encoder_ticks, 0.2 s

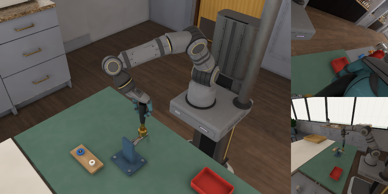R joints -12 28 -35 78 41 106 -136, 444 -10 223, 0 0 -100, -40 91 0, 20, tips 12 23 104, 20 56 106, 5 55 105. Torso joints 502. Base. Camera 943 517 899, -54 -55 -64, -72 70 0
1913,2366,1650,2941,2517,3250,500,20,12,23,104,20,56,106,5,55,105,502,0,0,2048

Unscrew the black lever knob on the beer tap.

1926,2406,1684,2868,2464,3322,393,5,14,40,100,19,47,103,5,47,102,503,0,0,2048
